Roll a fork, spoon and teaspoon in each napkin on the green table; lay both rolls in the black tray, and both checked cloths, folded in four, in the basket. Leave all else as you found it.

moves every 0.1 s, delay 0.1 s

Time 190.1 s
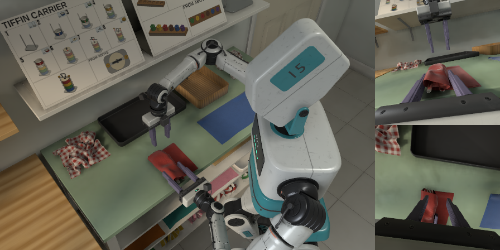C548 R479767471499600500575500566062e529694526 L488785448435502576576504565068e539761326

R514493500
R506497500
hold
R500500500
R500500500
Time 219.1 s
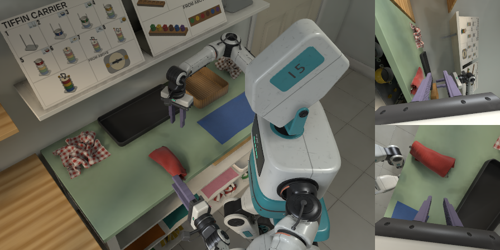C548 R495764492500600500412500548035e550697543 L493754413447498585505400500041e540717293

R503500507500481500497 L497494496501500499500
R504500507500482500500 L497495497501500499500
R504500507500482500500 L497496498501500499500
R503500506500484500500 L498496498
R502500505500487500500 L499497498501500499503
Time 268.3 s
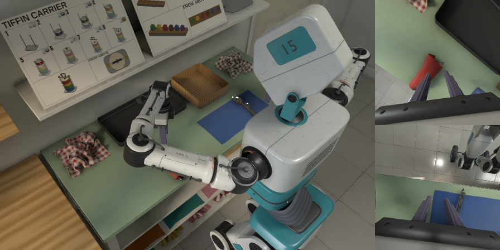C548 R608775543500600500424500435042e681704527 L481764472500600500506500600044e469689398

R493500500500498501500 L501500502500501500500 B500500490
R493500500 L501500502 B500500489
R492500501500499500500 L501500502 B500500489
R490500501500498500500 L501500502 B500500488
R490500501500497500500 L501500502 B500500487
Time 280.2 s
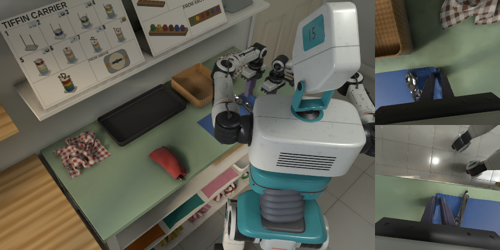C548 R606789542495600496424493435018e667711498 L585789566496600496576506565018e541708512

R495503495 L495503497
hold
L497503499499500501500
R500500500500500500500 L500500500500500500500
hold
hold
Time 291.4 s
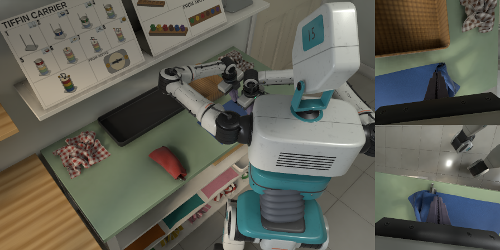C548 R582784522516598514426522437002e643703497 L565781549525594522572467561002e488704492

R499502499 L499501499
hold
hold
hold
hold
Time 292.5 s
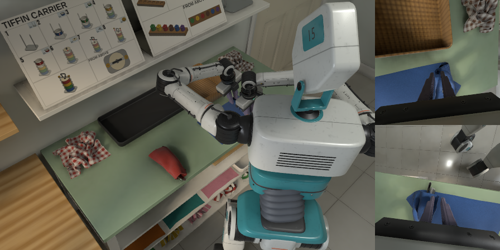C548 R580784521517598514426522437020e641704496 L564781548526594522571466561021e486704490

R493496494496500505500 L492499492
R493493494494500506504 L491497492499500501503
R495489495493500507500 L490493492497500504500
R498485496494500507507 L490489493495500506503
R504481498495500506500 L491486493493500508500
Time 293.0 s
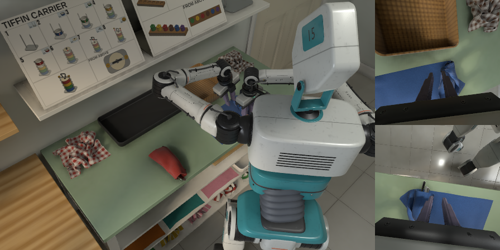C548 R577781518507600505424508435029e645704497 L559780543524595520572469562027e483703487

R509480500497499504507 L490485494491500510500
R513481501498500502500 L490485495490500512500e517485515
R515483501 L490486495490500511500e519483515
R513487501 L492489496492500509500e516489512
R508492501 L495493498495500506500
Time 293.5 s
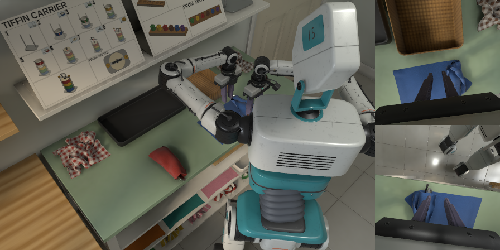C548 R582771517500600500424500435043e655700498 L554772540506600505576493565030e490696493

R503496500 L497497499
R501499500500500500503 L499499500
R500500500
hold
hold
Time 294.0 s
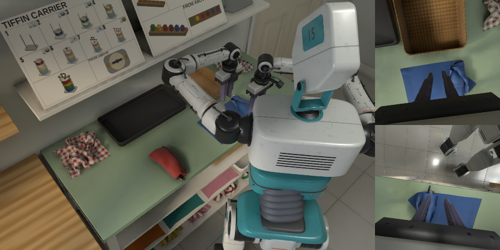C548 R584769518500600500424500435043e657699498 L552770540500600500576500565030e492695495

hold
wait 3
R500501498499501500500
R499502494497502501500
R498503490496504502500e504500500
R498504487494507503500e506499500
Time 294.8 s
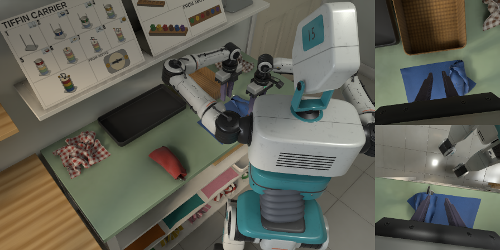C548 R584769516499600498423498436046e657700498 L552770540500600500576500565030e492695495

R497505483491509503500e506502500
R496506478489510504500e505505501
R494505474487512504500e509506500
R494504471485515504500e509505500
R493502468483517504500e511507500
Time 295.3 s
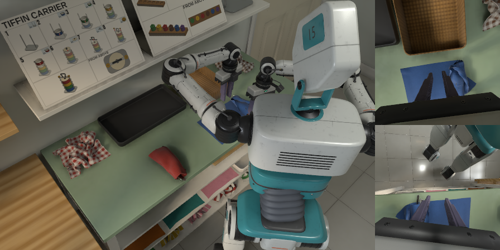C548 R582772506491598481414483452046e660701498 L552770540500600500576500565030e492695495

R492498466481519504500e513507500 Le500500500
R492495464478521503500e515508500
R491492463475523501500e515509499
R489488464472525500500e514509499
R488483465469527498500e516510498
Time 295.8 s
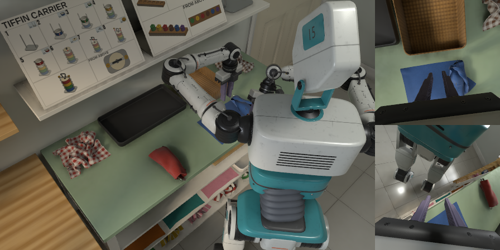C548 R577770487473584453405468498046e667705498 L552770540500600500576500565030e492695495

R487478469467528496500e518511497
R486474473464528494500e516511497
R486471479461528492500e517512496
R486468486458529490500e521514494
R487467493454528487500e521514493
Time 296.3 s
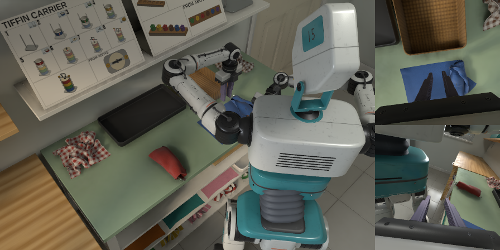C548 R570758471446548431420497560046e677710496 L552770540500600500576500565030e492695495

R488468500450527485500e520511493
R490469508447525484500e520512492
R492471514443522482500e517514492
R494474518439517482500e515513492
R496477521437513483500
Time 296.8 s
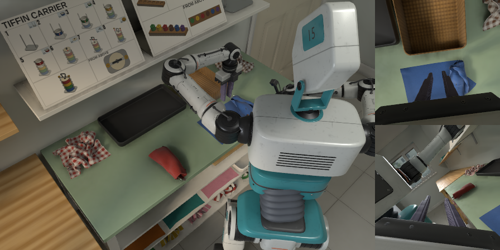C548 R564741473419503441466578552046e687717492 L552770540500600500576500565030e492695495

R498481523436508484500
R500483523435504486500
R501485523436501489500e507511494
R502488524437498493500e506509495
R503490526438495496500
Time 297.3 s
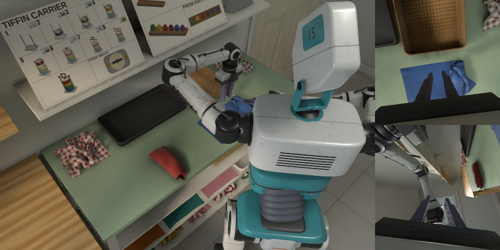C548 R563731485409472470494581442046e693723489 L552770540500600500576500565030e492695495

R504492527439493499500
R505496527440492501500e503510495
R506499528441492504500e502509496
R507503529443492506500e502509496
R508507530445492508500e503510495
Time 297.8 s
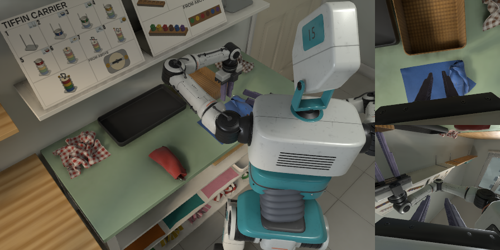C548 R565728499410456503508479403046e694728486 L552770540500600500576500565030e492695495

R509511530446492510500e502509495
R509515528448492511500e501508496
R509519526451493513500e501508496
R510521524453495514500e501508496
R510523522455496514500e502508495
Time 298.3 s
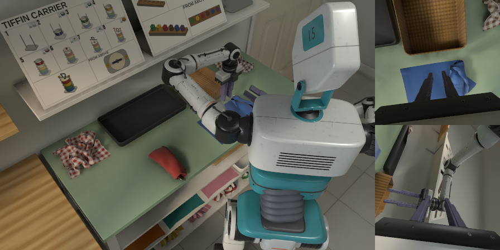C548 R570735515416458535531411468046e695733484 L552770540500600500576500565030e492695495

R510526520458497515500e502509495
R511526518460498515500e501507496
R510527515463499515500e501505497
R510527512466500515500e501505497
R510527510468501514500e501506496
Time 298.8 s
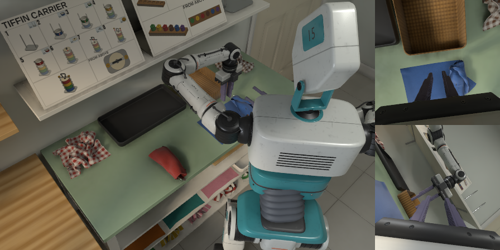C548 R576748526424473559556427539046e696737482 L552770540500600500576500565030e492695495

R509526508471502513500e501506496
R508524506475502512500e500505497
R508522504478502511500e500503498
R508520503480503509500e501502498
R506518502483503508500e500503498
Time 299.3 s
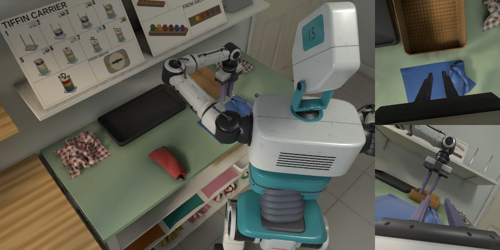C548 R581762530431489571571472565046e697739480 L552770540500600500576500565030e492695495

R504515501486502507500e500502499
R503511501489502506500e500502499
R503508500492502504500e500501499
R502506500495501502500e500500500
R501503500498500501500
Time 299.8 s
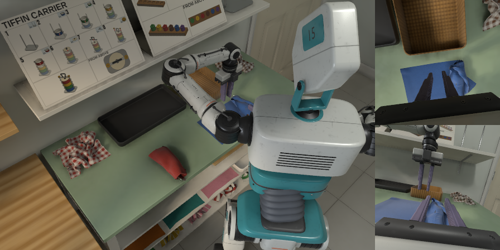C548 R583770530435499576576498565046e697741479 L552770540500600500576500565030e492695495

hold
R500500500500500500500
R500500500
hold
R500501500
R500505500
R499511500500500500503
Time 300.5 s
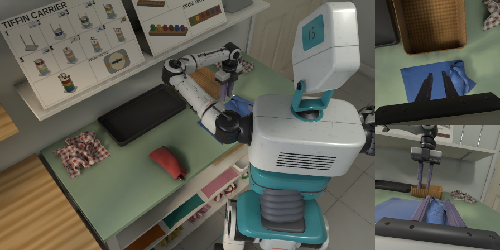C548 R584771530435500576576500565046e697741479 L552770540500600500576500565030e492695495

R499516501
R499519501
R499520501e494508498
R499517501e494506499
R500513500e496505499
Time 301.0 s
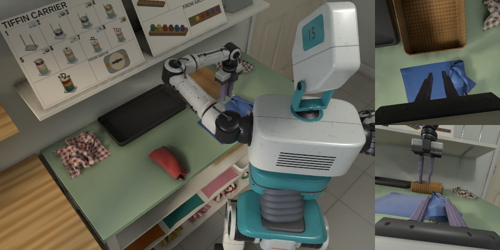C548 R583779531435500576576500565049e694745477 L552770540500600500576500565030e492695495

R500510500
R500507500
R500505500
R500504500
R500503500
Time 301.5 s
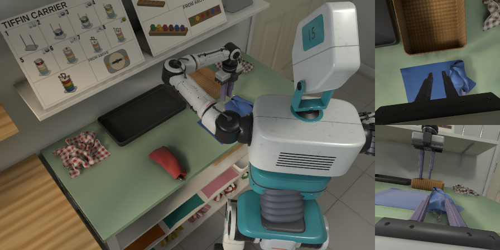C548 R583785531435500576576500565049e693748477 L552770540500600500576500565030e492695495

hold
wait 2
R500500500500500500493
hold
hold
R500500500500500500504
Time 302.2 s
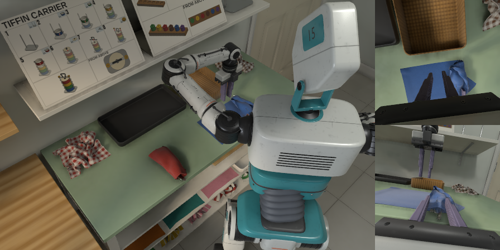C548 R583785531435500576576500565049e692748477 L552770540500600500576500565030e492695495

R500500500500500500497
hold
hold
R500500500500500500508
hold
hold
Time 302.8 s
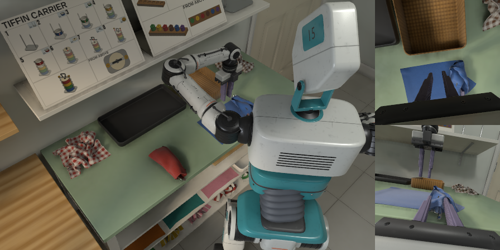C548 R583785531435500576576500565040e692748477 L552770540500600500576500565030e492695495

R500500500500500500493
R500500500500500500493
hold
hold
hold
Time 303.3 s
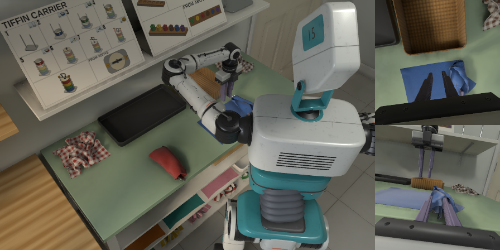C548 R583785531435500576576500565034e692748477 L552770540500600500576500565030e492695495

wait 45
R500500500500500500493
hold
hold
R500500500500500500504
hold
R500500500500500500497
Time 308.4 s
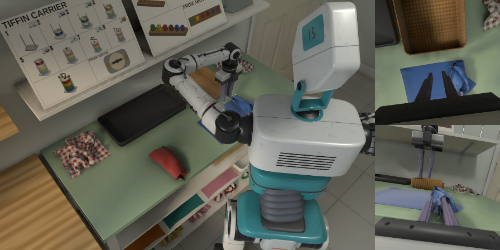C548 R583785531435500576576500565028e692748477 L552770540500600500576500565030e492695495

hold
hold
R500501500500500500508
hold
R500500500500500500495
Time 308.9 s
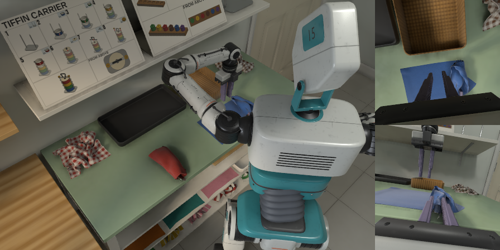C548 R583785531435500576576500565025e692748477 L552770540500600500576500565030e492695495

hold
hold
hold
R500500500500500500493
hold
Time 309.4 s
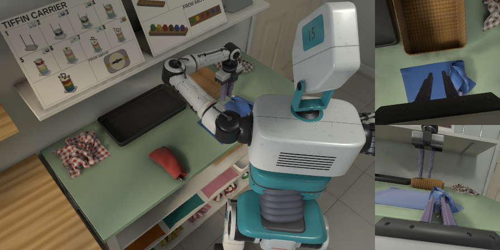C548 R583785531435500576576500565016e692748477 L552770540500600500576500565030e492695495

hold
hold
R500501500500500500494
hold
hold
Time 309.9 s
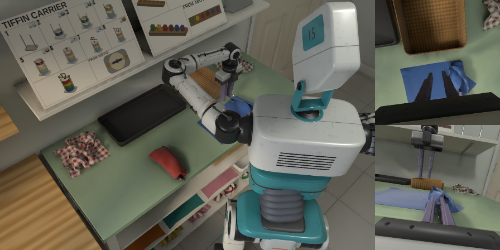C548 R583785531435499576576500565016e692748477 L552770540500600500576500565030e492695495

hold
R500501500499500499504
hold
hold
R500501500500500500500
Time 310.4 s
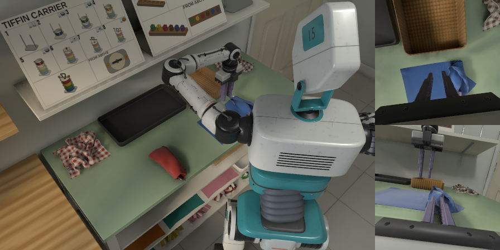C548 R583785531435500576576500565015e692748477 L552770540500600500576500565030e492695495

R500501500501500499500
R500500499502500497500
R500499499505500494500
R500498499508500490500
R499496500511500487500e497493507
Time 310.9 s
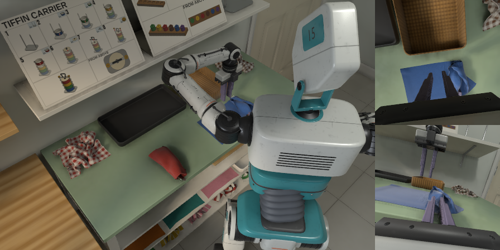C548 R583785531435500576576491565015e692748477 L552770540500600500576500565030e492695495

R499495500512500487500e496493507
R498496499512500487500e497495505
R499497499512500487500e497495505
R499496499512500487500
R499497499512500486500
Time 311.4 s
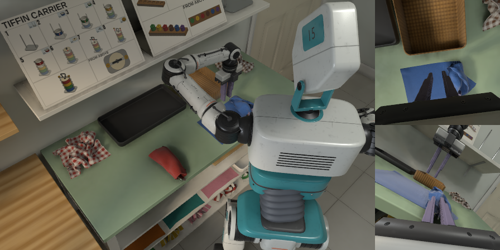C548 R583783530435500576569458559015e691745480 L552770540500600500576500565030e492695495

R499498499512500486500
R499498500512500487500
R499498499512500487500
R499499499512500487500e495494506
R499500499512500487500
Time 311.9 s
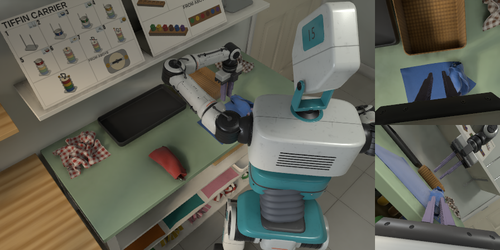C548 R582782530435500576554430546015e690742482 L552770540500600500576500565030e492695495

R499500500512500486500
R499500499512500486500e500501499
R499500499512500487500e502504497
R500500499512500487500
R499500499511500487500
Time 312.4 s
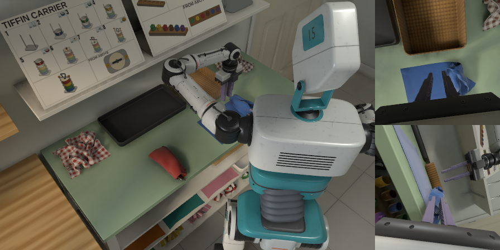C548 R581782529435500576533410528015e688741483 L552770540500600500576500565030e492695495

R499500499511500486500
R499500499512500486500e500502499
R499500500512500487500e502505496
R500500500512500487504
R499501499512500486500
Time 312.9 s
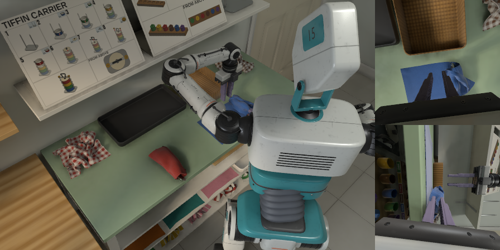C548 R581782529435500576507401507014e688742483 L552770540500600500576500565030e492695495

R499500499512500486500
R499500499512500487500e500502499
R499500499512500487500
R499500500512500487500
R499499500512500487500e499500500
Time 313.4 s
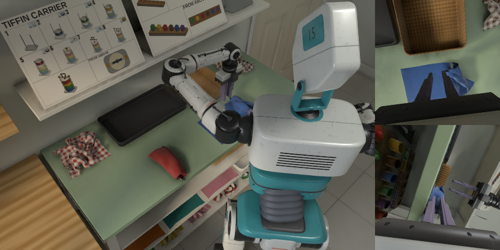C548 R580782528435500576481403484014e687741484 L552770540500600500576500565030e492695495

R499500499512500487500e502504497
R499500499512500487500e502506496
R499500499512500486500
R500500499512500486500
R499500499512500487500
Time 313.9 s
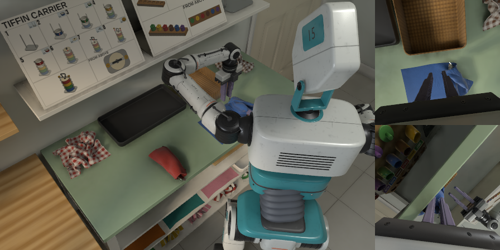C548 R580782528435500576457417463014e687742483 L552770540500600500576500565030e492695495

R498500499512500487500e499502499
R499499499512500487500e501504497
R499499499512500487500
R499500499512500486500
R499500499512500486500
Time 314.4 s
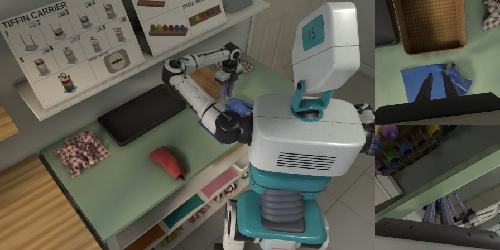C548 R579782527435500576439441447014e686742484 L552770540500600500576500565030e492695495

R499499499511500487500e500502499
R499499499511500487500e502505496
R499500499511500489500
R499500499508500492500
R500500500505500494500
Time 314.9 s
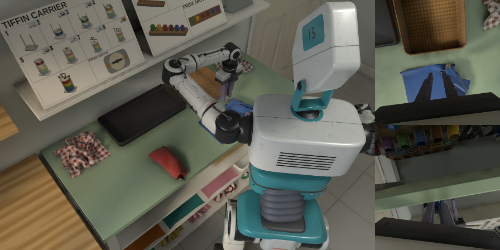C548 R579782527435500576428469438014e686742484 L552770540500600500576500565030e492695495

hold
R500499500
hold
hold
hold
R500500500502500498500
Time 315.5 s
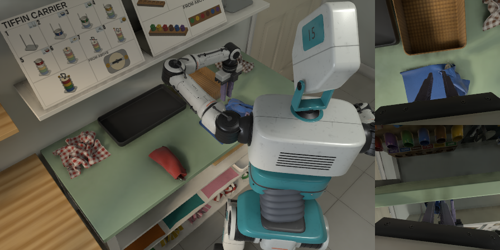C548 R579782527435500576427474437014e686742484 L552770540500600500576500565030e492695495

R499500499505500495500
R499500499508500492500e499503499
R499500499510500489500e502505497
R499500499511500488500
R499499499511500487500
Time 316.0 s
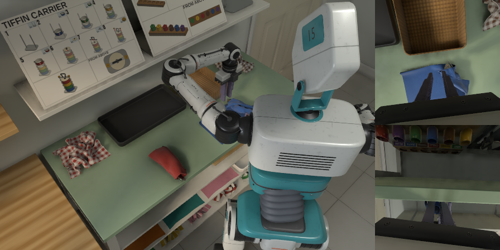C548 R578782526435500576424493435014e686743484 L552770540500600500576500565030e492695495

R498499499512500487500
R498499498512500487500e498502499
R498500498511500487500e501506496
R499500499511500488500
R499500499512500488500
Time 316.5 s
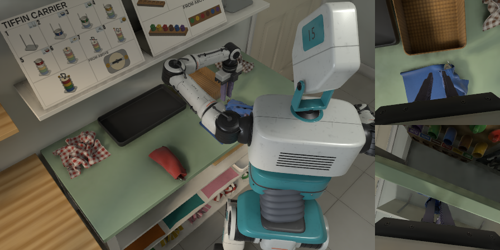C548 R577782526435500576427526437014e685743484 L552770540500600500576500565030e492695495

R498500499512500487500
R498500499511500487500e499500500
R499500499511500487500e502504497
R499500498511500487500
R498499498511500488500
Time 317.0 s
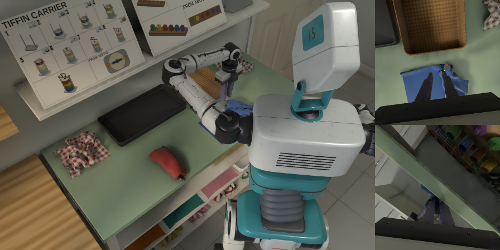C548 R577782525435500576437556446014e684743484 L552770540500600500576500565030e492695495

R498499499512500488500
R499500499512500487500e499501499
R499500499511500487500e502504496
R499500498511500487500
R499500499512500487500
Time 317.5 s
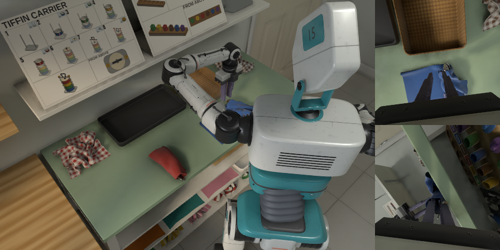C548 R576782524435500576454580461014e683743484 L552770540500600500576500565030e492695495

R499501499512500487500e499502499
R499501499511500487500e502506496
R499501499511500487500
R499501499511500488500
R499500499511500488500
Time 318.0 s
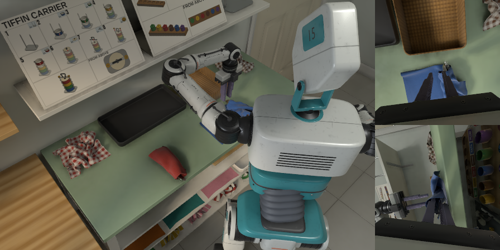C548 R575782524435500576477595480014e683744484 L552770540500600500576500565030e492695495

R499500499512500487500
R498500499512500487500
R498499499511500487500
R499499499511500487500
R499500498512500488500
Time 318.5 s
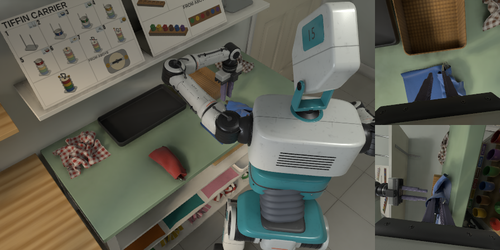C548 R574782523435501576502600501014e680742486 L552770540500600500576500565030e492695495

R498500499512500488500
R498499499511500487500
R499500499511500487500e492493506
R499500498511500488500
R499500499511501488500
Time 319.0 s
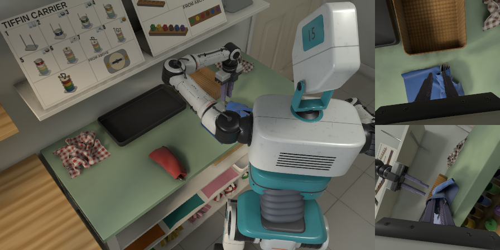C548 R573782522435500576526594523014e677739489 L552770540500600500576500565030e492695495

R499501499508500491500e490493505
R499501500506500494500e488489507
hold
R500501500501500499500
hold
